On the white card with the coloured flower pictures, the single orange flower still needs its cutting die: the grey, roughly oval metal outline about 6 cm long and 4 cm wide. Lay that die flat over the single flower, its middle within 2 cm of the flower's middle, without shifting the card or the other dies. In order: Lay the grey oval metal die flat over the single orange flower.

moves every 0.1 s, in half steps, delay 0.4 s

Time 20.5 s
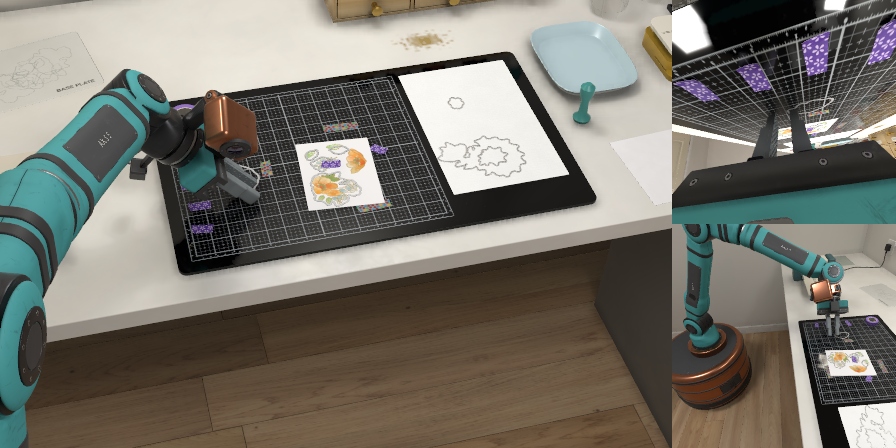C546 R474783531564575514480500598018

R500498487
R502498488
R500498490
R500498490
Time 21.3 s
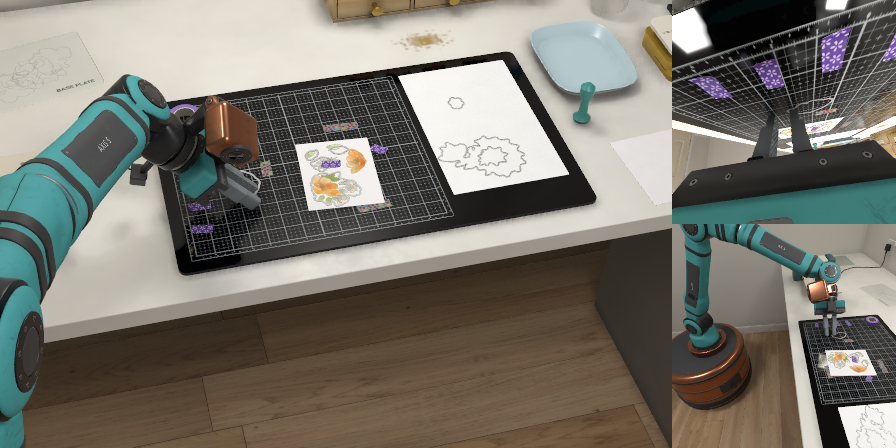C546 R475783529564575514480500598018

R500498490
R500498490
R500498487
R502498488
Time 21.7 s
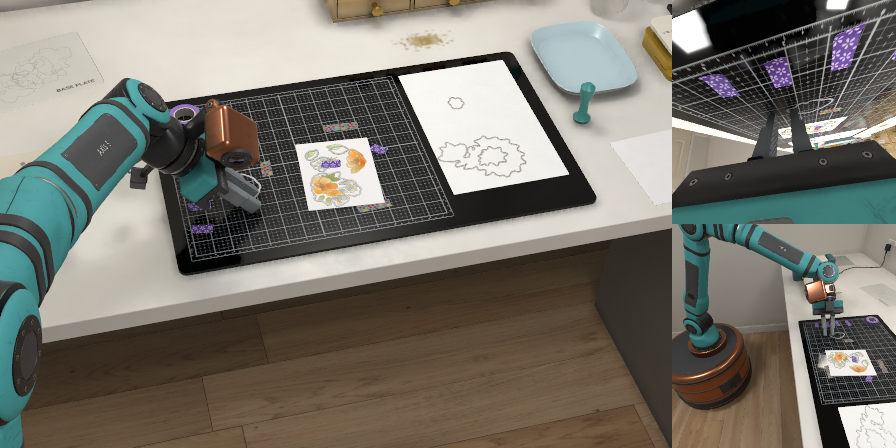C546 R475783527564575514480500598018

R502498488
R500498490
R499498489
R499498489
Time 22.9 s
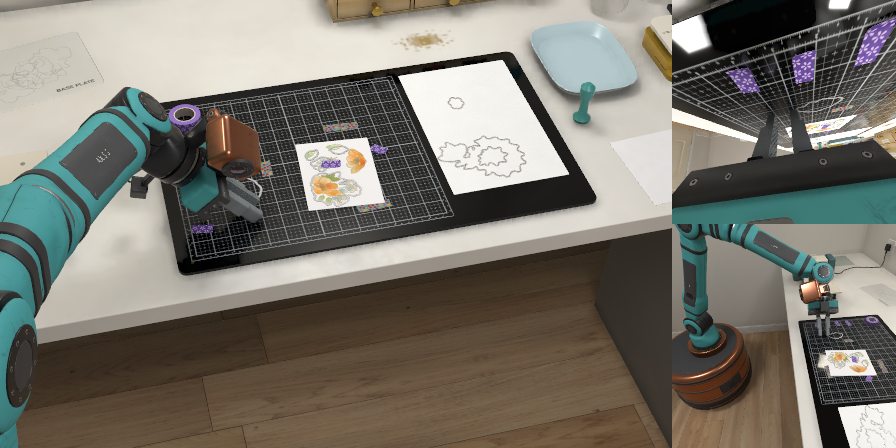C546 R476783522564575514480500598018

R500498487
R500498487
R502498488
R500498487
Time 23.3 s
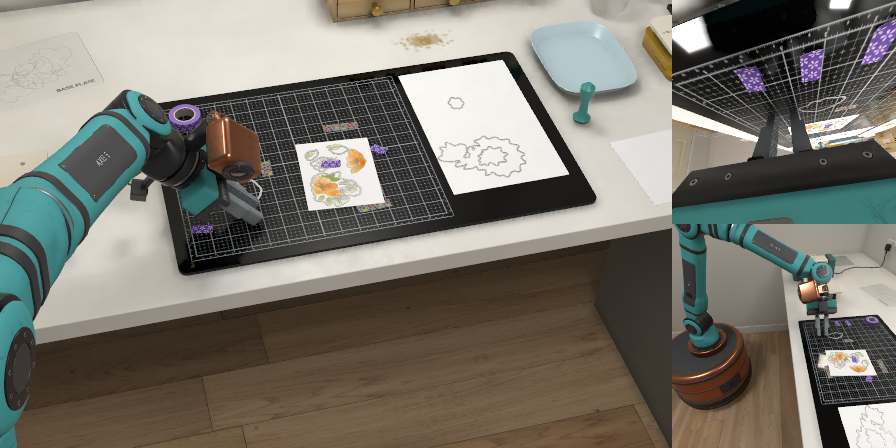C546 R476783521564575514480500598018

R502498488
R502498488
R502498488
R502498488
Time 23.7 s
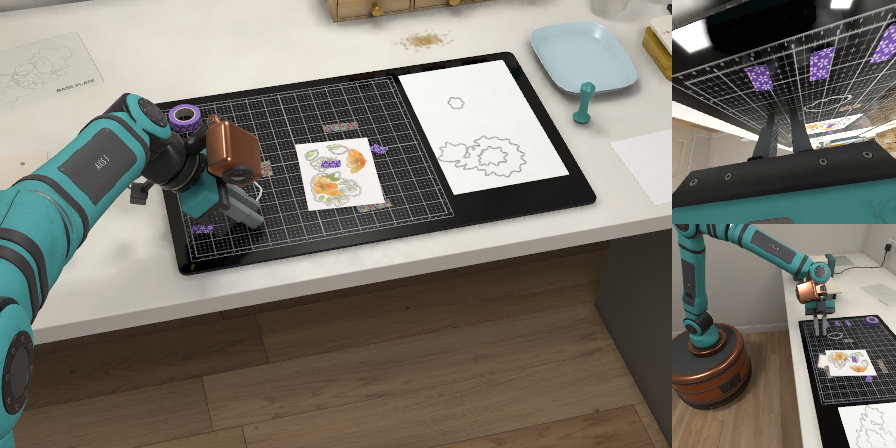C546 R476783519564575514480500598018

R500498487
R500498487
R500498487
R500498490
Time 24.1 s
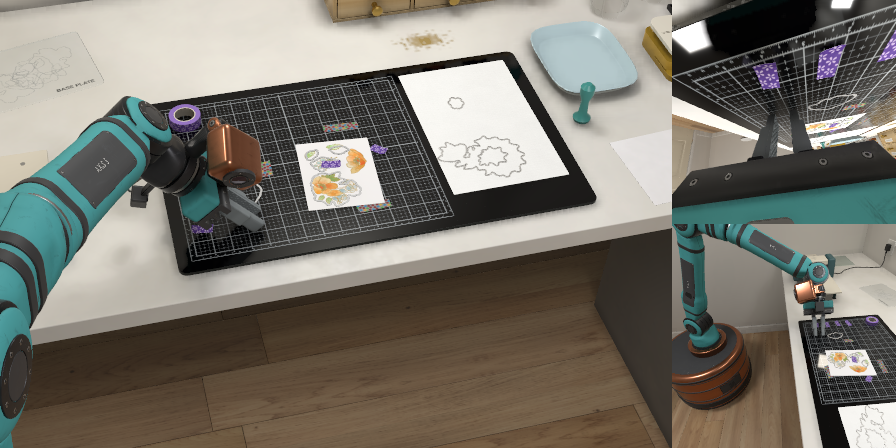C546 R476783518564575514480500598018

R500498490
R500498490
R502498488
R500498487
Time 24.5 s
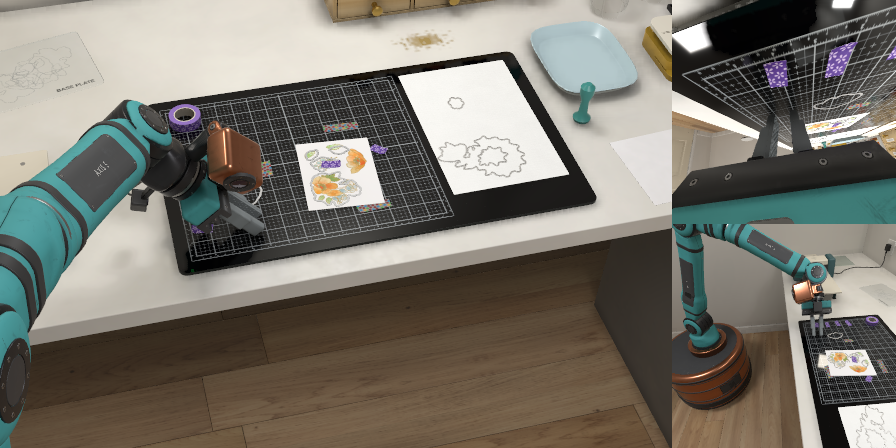C546 R477783516564575514480500598018

R500498487
R500498487
R502498488
R502498488
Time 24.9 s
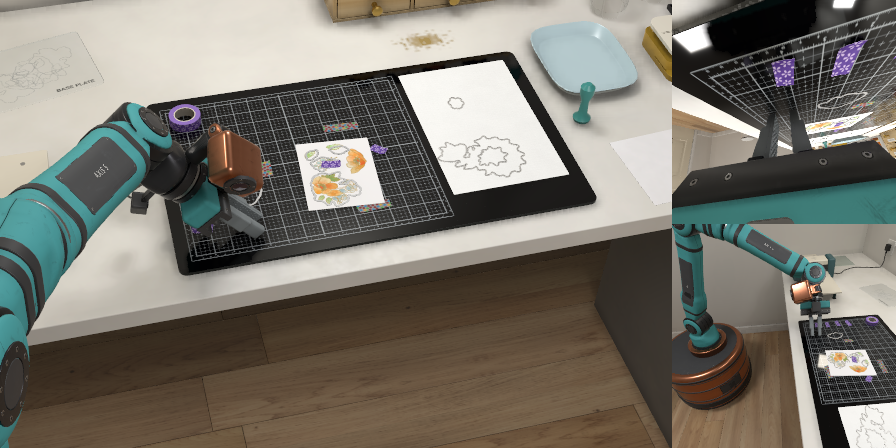C546 R477783515564575514480500598018

R502498488
R502498488
R500498487
R500498487
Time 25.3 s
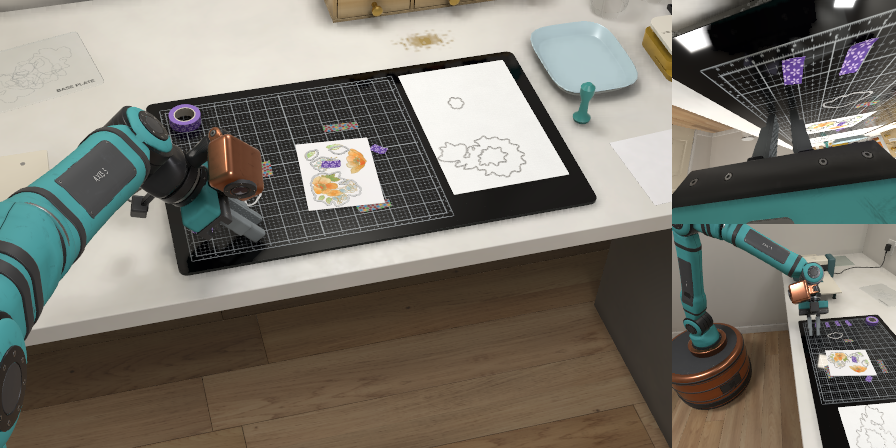C546 R477783513564575514480500598018

R499498489
R500498490
R500498490
R500498487
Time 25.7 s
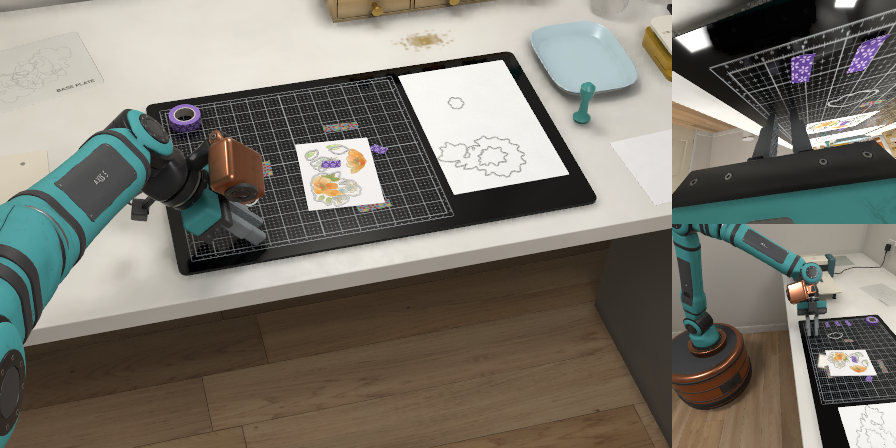C546 R477783512564575514480500598018

R500498487
hold
hold
hold
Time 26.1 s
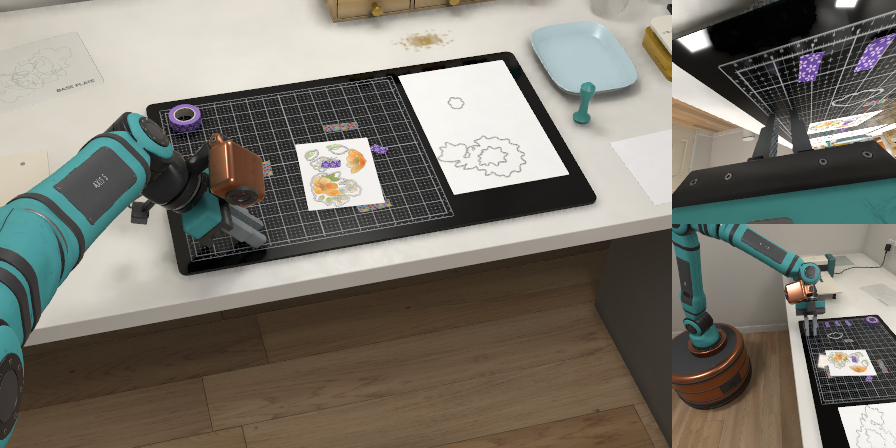C546 R478783510564575514480500598018

hold
R498492499499500502500
R500486500498500506511
R499478504498500512500
R498474506496500517500
R496474515495500525500
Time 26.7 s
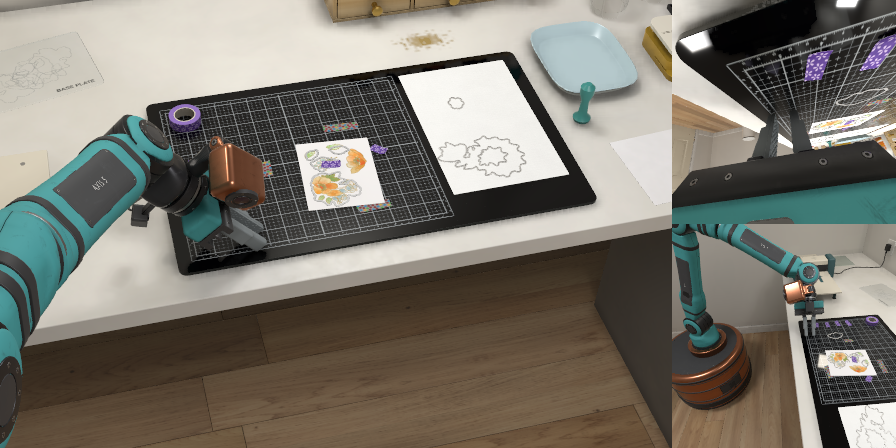C546 R478783509564575514480500598018

R494476523493500530500
R493478533492500538500
R492482540490498541500
R489488545490498544500
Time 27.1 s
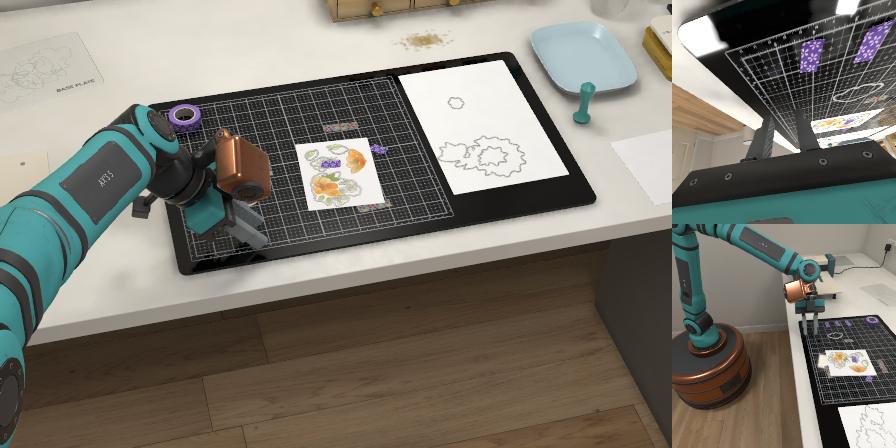C546 R478780510560579512480500598029

R489494548490498544500
R487502547491498545500
R489508545491498542500
R491516539492498540500
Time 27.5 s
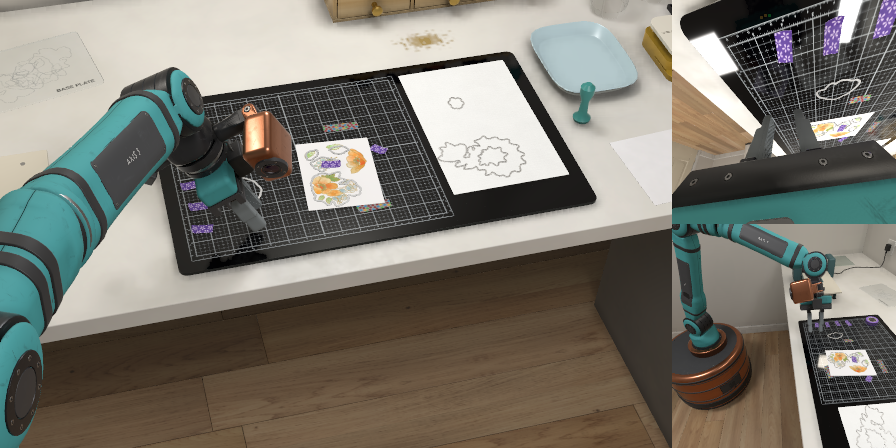C546 R477777515543590508479501598029

R492522532492498535500
R495524519495500525500
R495522512496500515500
R496518505
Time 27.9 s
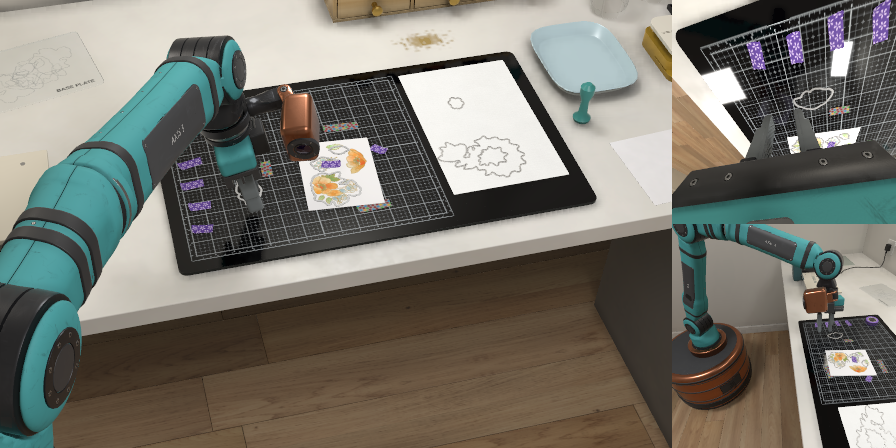C546 R475777523518598503478501598029

R499514502500500503500
R498508499
R500504497
hold
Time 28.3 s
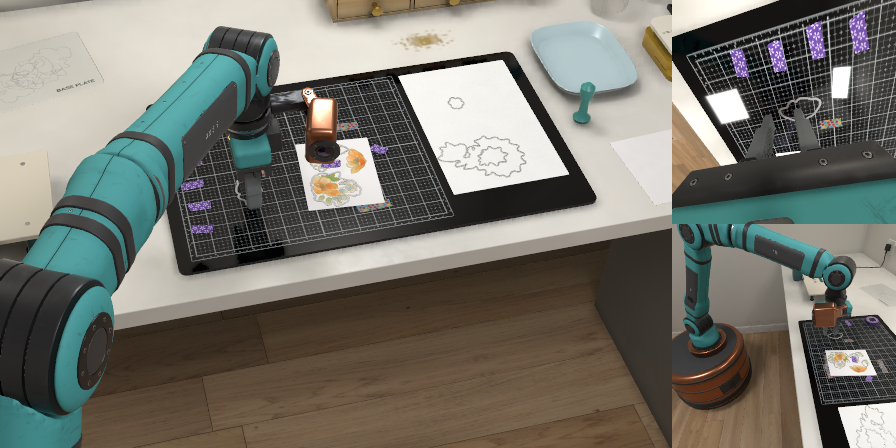C546 R474782528501600499477501597029

hold
hold
R499496494
R499496492
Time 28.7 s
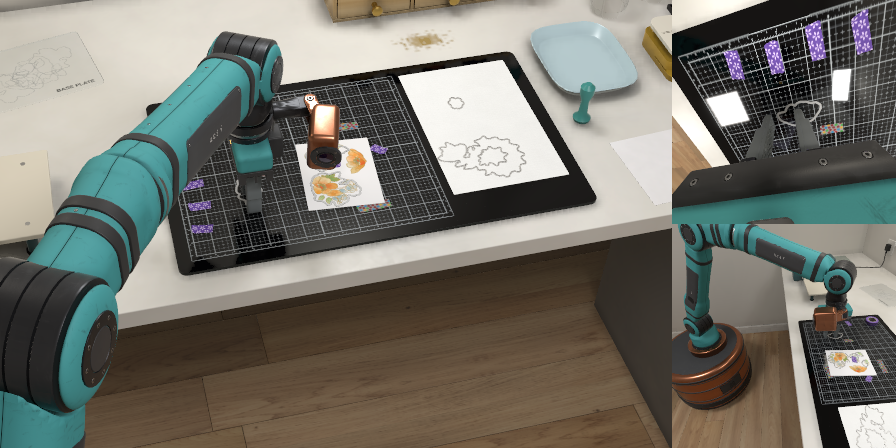C546 R474784528500600499477501597029

R500496490
R500496490
R500498490
R500498490
R500496490
hold
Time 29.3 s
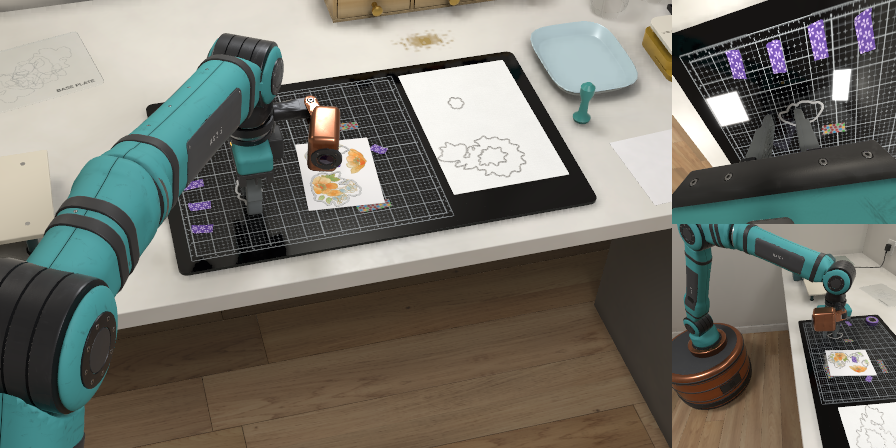C546 R474784528500600499477501597029

R501496493
R501498493
R500498490
R500496490
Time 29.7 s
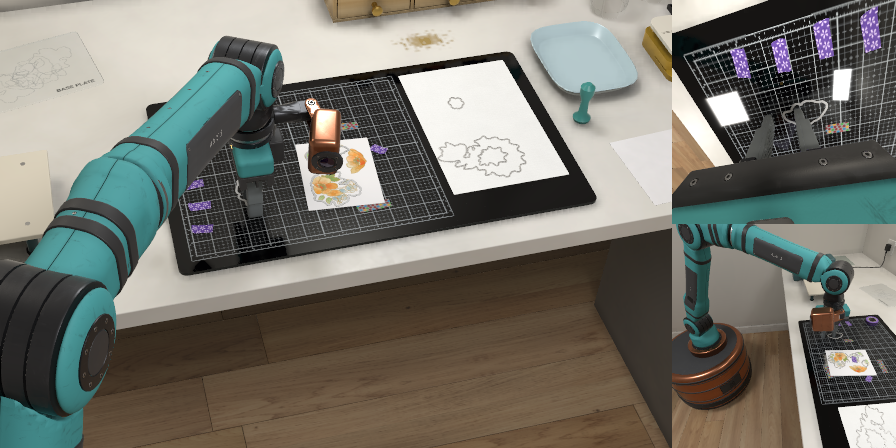C546 R474784526500600499477501597029

R500496490
R500496490
R502498488
R500498487
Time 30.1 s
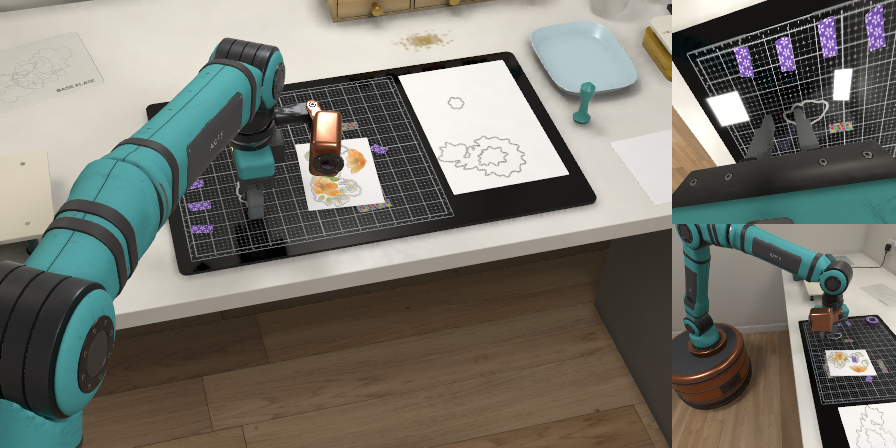C546 R475784525500600499477501597029

R500498487
R500498490
R500498490
R500498490
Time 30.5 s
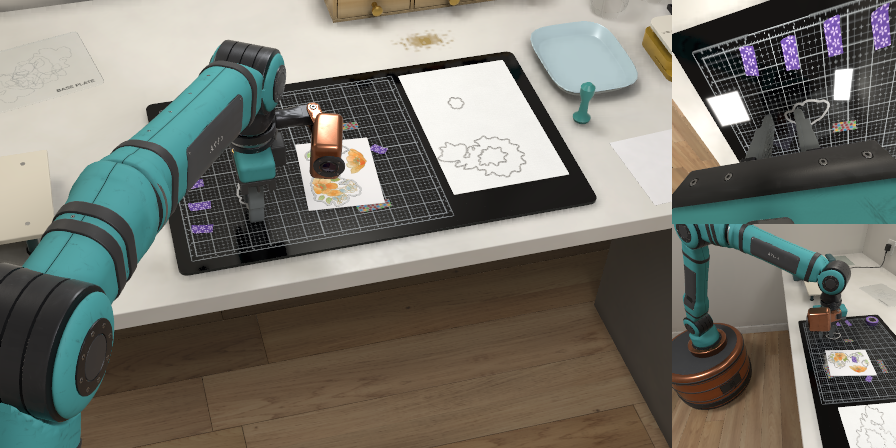C546 R475784524500600499477501597029

R500498490
R500498490
R500498490
R502498488
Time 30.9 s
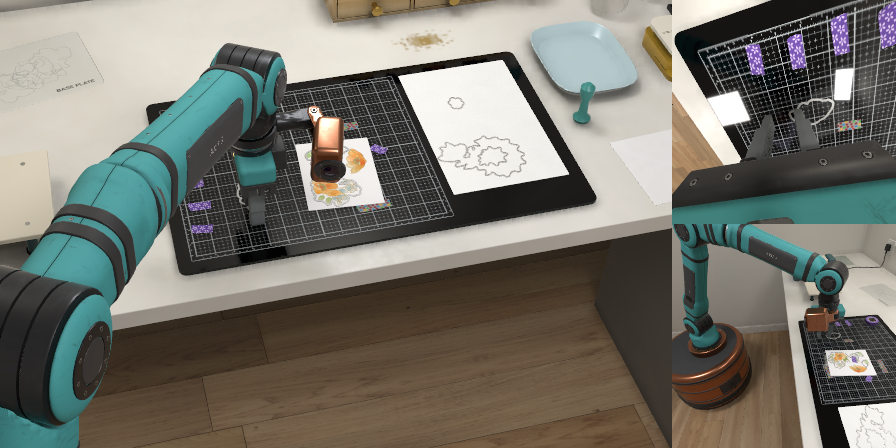C546 R475784522500600499477501597029

R500498487
R500498487
R500498490
R500498490
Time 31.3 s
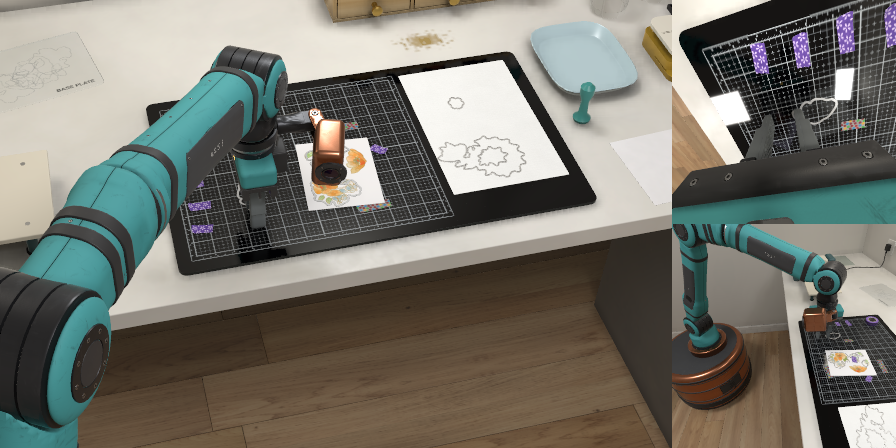C546 R476784521500600499477501597029

R500498490
R500498490
R502498488
R502498488
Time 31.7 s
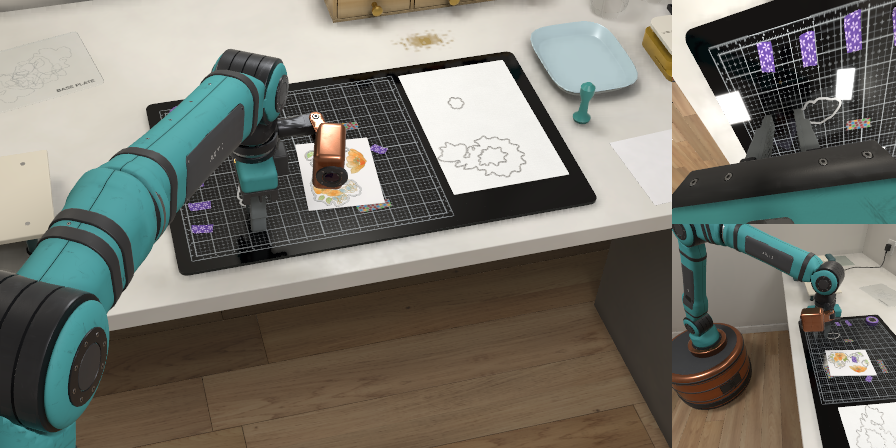C546 R476784519500600499477501597029

R502498488
R502498488
R500498490
R500498487
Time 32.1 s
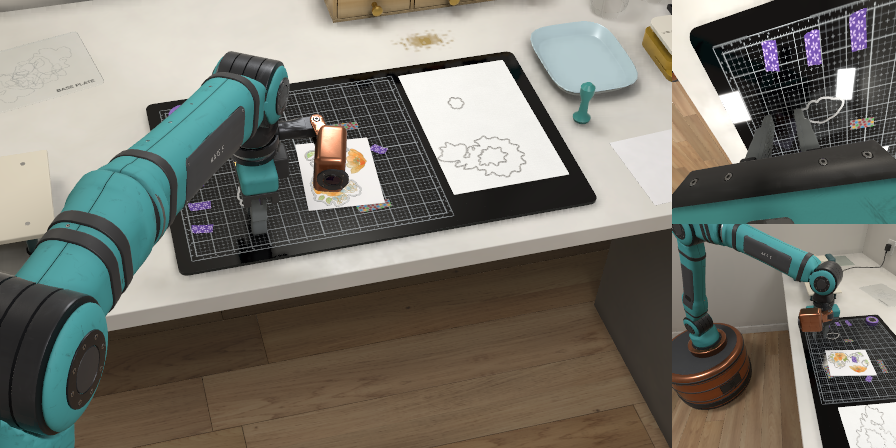C546 R476784518500600499477501597029

R499498489
R502496488
R500496490
R500496490
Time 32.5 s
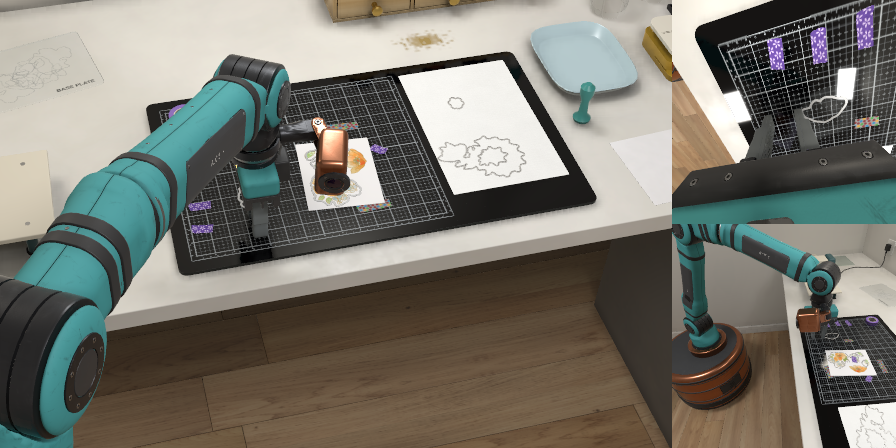C546 R477784517500600499477501597029

R500496490
R500498490
R502498488
R502498488
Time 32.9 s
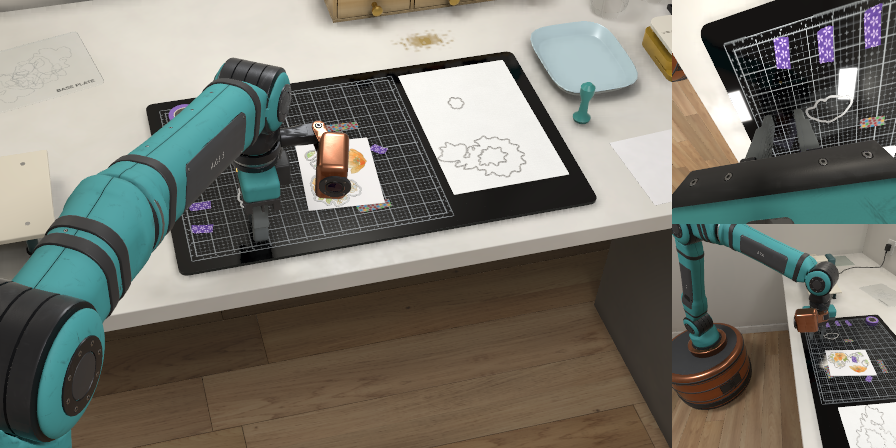C546 R477784515500600499477501597029

R502496488
R500496490
R500496490
R500496490
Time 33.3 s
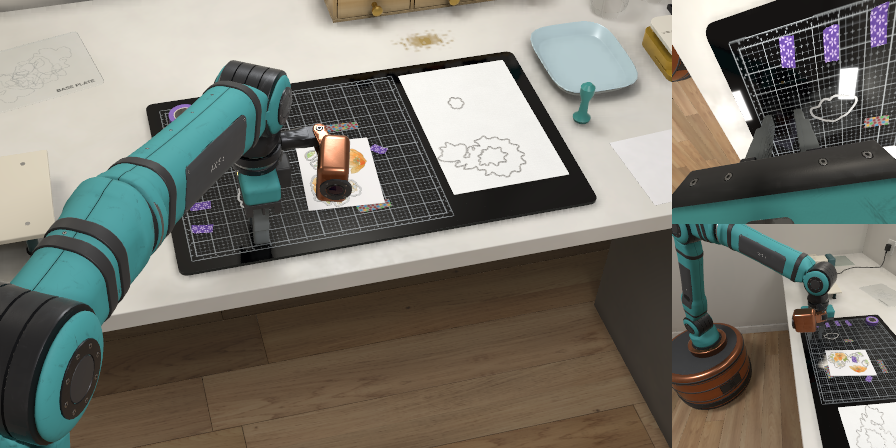C546 R477784514500600499477501597029

R500496490
R500496490
R500498490
R500498490
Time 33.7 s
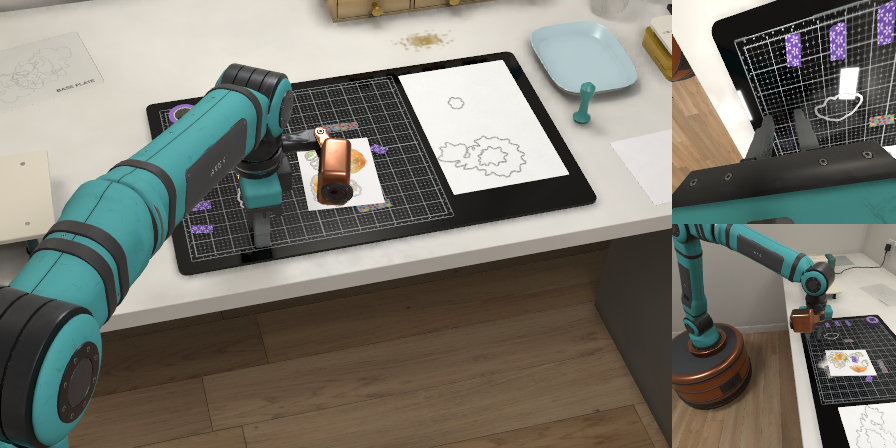C546 R478784512500600499477501597029

R500498490
R500496490
R502496488
R502496488
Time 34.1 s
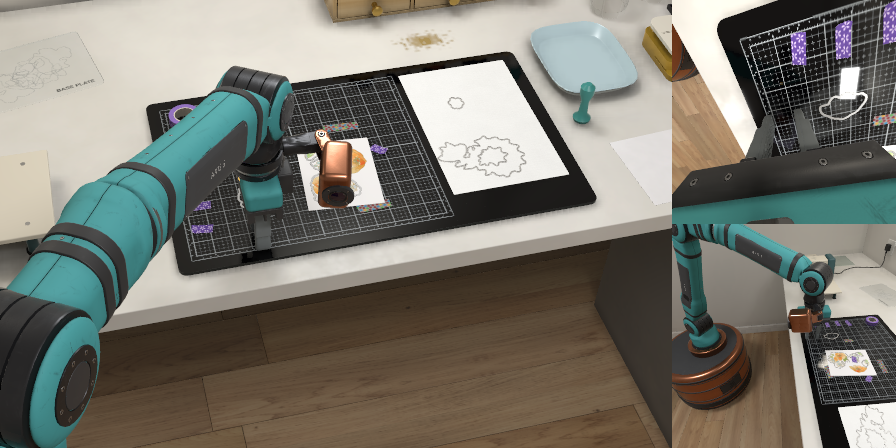C546 R478784511500600499477501597029

R499498489
R500498490
R500496490
R500496490
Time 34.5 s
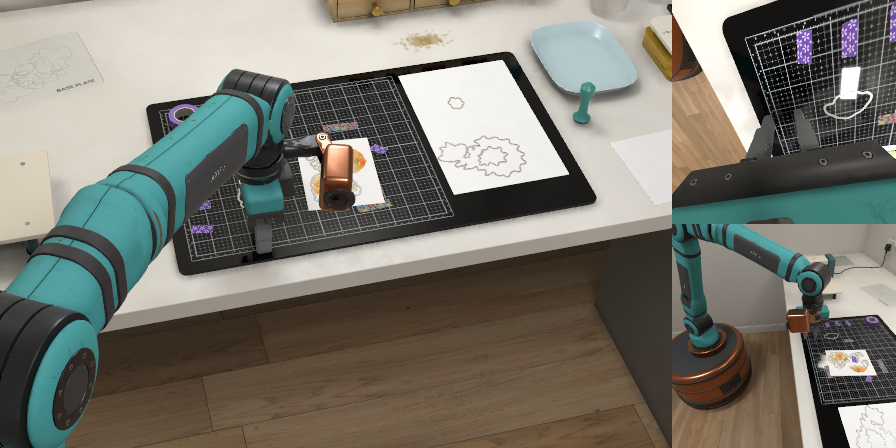C546 R478784509500600499477501597029

R499496492
hold
hold
hold
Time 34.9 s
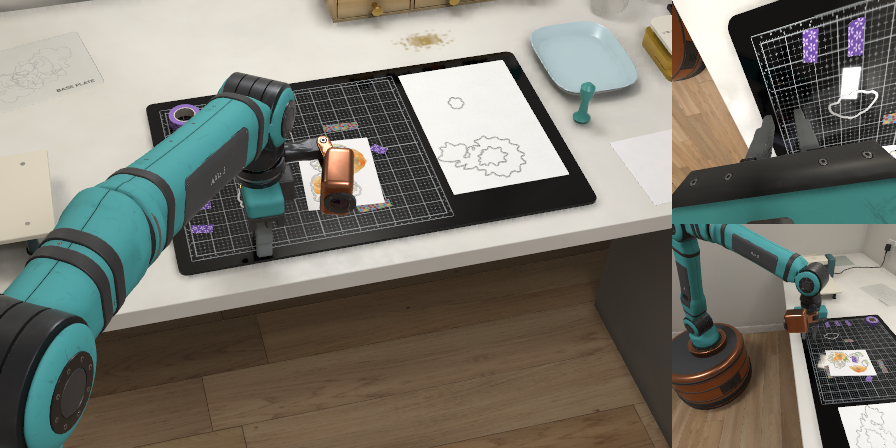C546 R479784508500600499477501597029

R499488502
R496480507
R495474522500498500500
R491474536
R488480555500496500500
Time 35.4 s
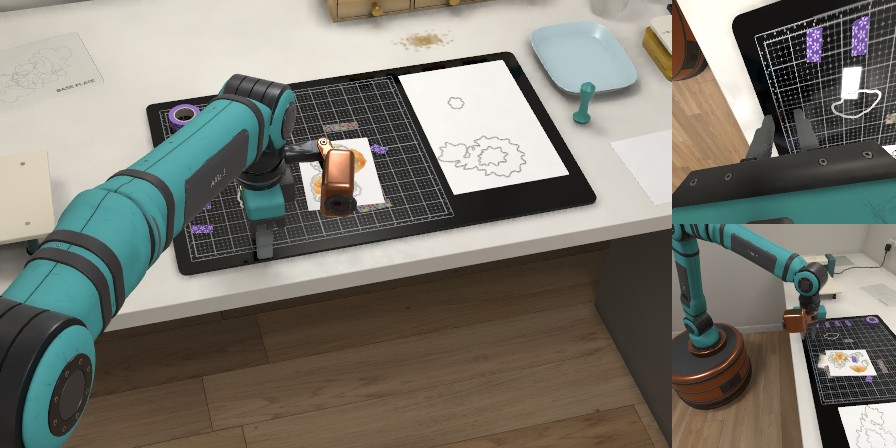C546 R479784507500600499477501597029

R485486565
R486498567501496498500
R487510557
R491520539
